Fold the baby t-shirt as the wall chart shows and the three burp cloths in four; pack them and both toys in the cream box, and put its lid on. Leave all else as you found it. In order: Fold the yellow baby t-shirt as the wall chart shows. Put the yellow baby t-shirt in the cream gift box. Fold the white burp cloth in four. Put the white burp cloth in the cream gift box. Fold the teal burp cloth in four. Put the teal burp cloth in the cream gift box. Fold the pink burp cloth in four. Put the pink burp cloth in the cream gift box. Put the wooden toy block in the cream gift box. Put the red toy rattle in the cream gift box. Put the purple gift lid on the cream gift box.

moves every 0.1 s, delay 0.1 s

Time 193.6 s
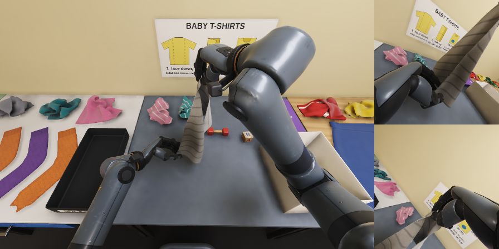C549 R509562345482590539462457582000t516544621i524557624m506557623r487553621e577602288 L491630331591542500500500400014t517470623i525439625m506440624r486442621e427622219 E500549

Lt500496500i500505500m500505500r500504500
Lt500496500i500505500m500505500r500503500
Lt500496500i500505500m500504500
Lt500496500i500505500m500505500r500504500
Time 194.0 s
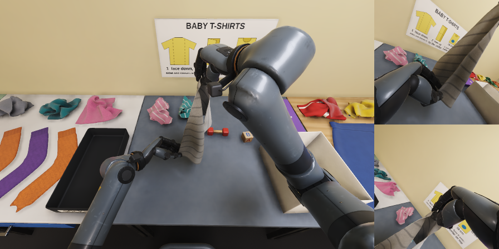C549 R509562345482590539462457582000t516544621i524557624m506557623r487553621e577602288 L491630331591542500500500400003t517465623i524445625m506446624r487448621e427622219 E500549

Lt500496500i500505499m500505500r500504500
Lt500496500i500505499m500504500
Lt500494500
Lt500497499i500502499m500502499
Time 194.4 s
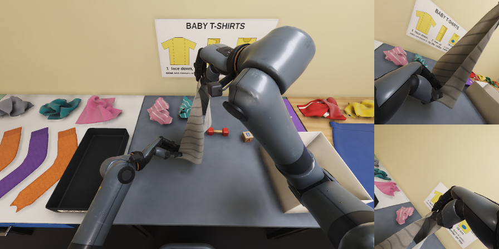C549 R509562345482590539462457582000t516544621i524557624m506557623r487553621e577602288 L491630331591542500500500400000t517463624i524449625m506450625r487452621e427622219 E500549

Lt501484495i499509497m500506497
Lt503472488i499516493m500510495
Lt505464482i498521490m500512493
Li498520490
